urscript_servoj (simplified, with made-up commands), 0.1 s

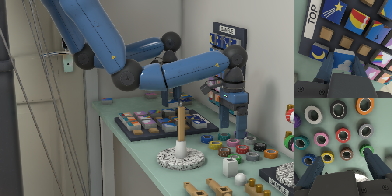R joints 17 23 82 0 -105 -17, 549 -362 77, 0 0 -100, 0 -100 0, 94. L joints -27 18 89 0 -107 -51, 492 6 74, 0 1 -100, -98 -20 0, 41. Torso joints 709. Base. Camera -149 -1628 568, 31 91 -26, 95 -32 -1
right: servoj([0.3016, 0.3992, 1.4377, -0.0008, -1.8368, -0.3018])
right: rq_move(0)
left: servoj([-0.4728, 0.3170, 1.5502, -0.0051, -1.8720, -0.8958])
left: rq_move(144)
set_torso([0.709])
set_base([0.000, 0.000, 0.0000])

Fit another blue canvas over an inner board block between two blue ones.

right: servoj([0.3010, 0.3985, 1.4395, -0.0006, -1.8378, -0.3012])
left: servoj([-0.5081, 0.3374, 1.4926, 0.0024, -1.8281, -1.0578])
left: rq_move(170)
set_base([0.000, 0.000, -0.0002])
